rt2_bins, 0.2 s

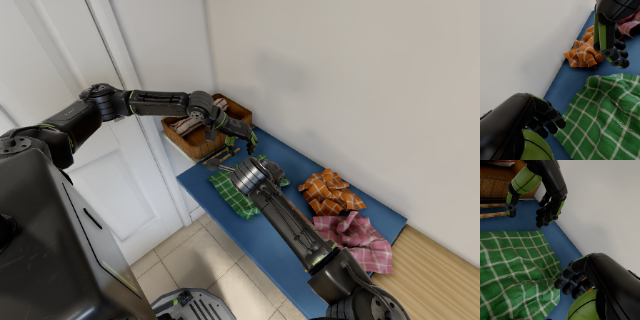R 469 26 113, 5 4 -100, 91 41 6, 42, tips 15 18 124, 21 75 125, 4 75 125, -13 76 122, -27 77 110. L 530 182 110, 4 3 -100, -84 55 -1, 43, tips 15 -18 125, 21 -76 125, 4 -76 125, -13 -77 122, -28 -78 109. Base. Camera 162 -265 669, 44 54 -72, 75 -66 -4

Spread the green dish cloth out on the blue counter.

0 126 130 125 130 125 138 143 128 128 128 128 128 128 128 128 128 128 128 128 128 128 128 131 119 126 130 126 111 139 128 128 128 128 128 128 128 128 128 128 128 128 128 128 128 128 128 128
